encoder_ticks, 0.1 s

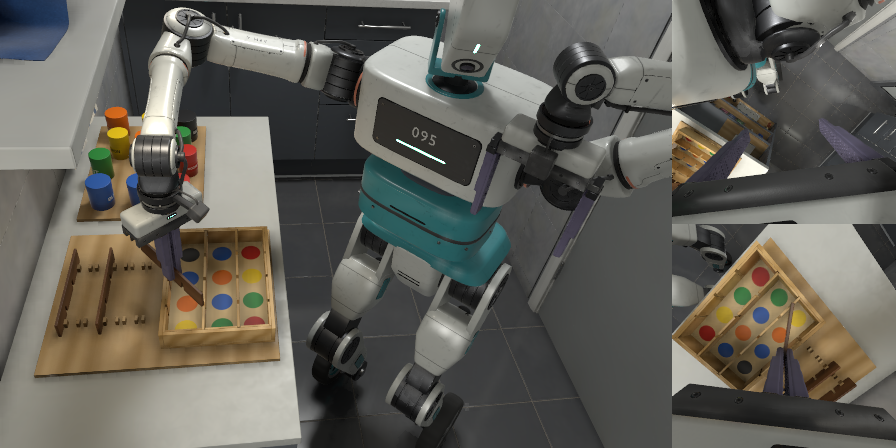R joints 110 46 -115 92 -76 80 -42, 502 -273 109, 0 0 -100, 99 -12 0, 4. L joints 5 133 45 129 -27 92 -123, 217 215 333, 0 0 -100, 0 100 0, 128. Torso joints 320. Base. Camera 933 326 911, -62 -38 -68, -59 80 9
3304,2576,741,3095,1178,2957,1570,4,2105,3556,2561,3514,1738,3090,646,128,320,0,0,2048

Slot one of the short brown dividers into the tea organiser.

3297,2556,760,3133,1172,2957,1443,0,2105,3555,2562,3514,1739,3091,646,128,320,0,0,2048
